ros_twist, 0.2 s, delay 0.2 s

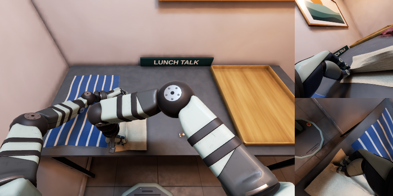R 346 112 29, 0 -61 -79, 9 79 -61, 0, tips 12 31 105, 18 42 105, 3 44 106, -11 44 103. L 591 115 26, 1 -67 -75, -58 61 -55, 0, tips 11 -29 104, 18 -40 105, 3 -44 105, -11 -43 103. Base. Head 0 53. Camera 127 1 650, 61 0 -80, 0 -100 0

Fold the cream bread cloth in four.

right_twist: {linear: {x: -0.004, y: 0.028, z: 0.015}, angular: {x: 0.13, y: 0.01, z: 0.00}}
right_gripper: {position: 0.031}
right_thumb: {thumb_x: -0.002, thumb_y: 0.005, thumb_z: 0.001}
right_index: {index_x: -0.001, index_y: -0.008, index_z: 0.007}
right_middle: {middle_x: 0.001, middle_y: 0.012, middle_z: -0.003}
right_ring: {ring_x: 0.002, ring_y: 0.022, ring_z: 0.000}
left_twist: {linear: {x: 0.002, y: 0.025, z: 0.018}, angular: {x: 0.13, y: 0.00, z: 0.00}}
left_gripper: {position: 0.031}
left_thumb: {thumb_x: 0.000, thumb_y: 0.000, thumb_z: 0.000}
left_index: {index_x: 0.002, index_y: 0.006, index_z: 0.002}
left_middle: {middle_x: 0.000, middle_y: -0.014, middle_z: 0.001}
left_ring: {ring_x: 0.005, ring_y: -0.021, ring_z: -0.005}
cmd_vel: {linear: {x: 0.000, y: 0.000}, angular: {z: 0.00}}
head: {pan: 0.00, tilt: 0.00}
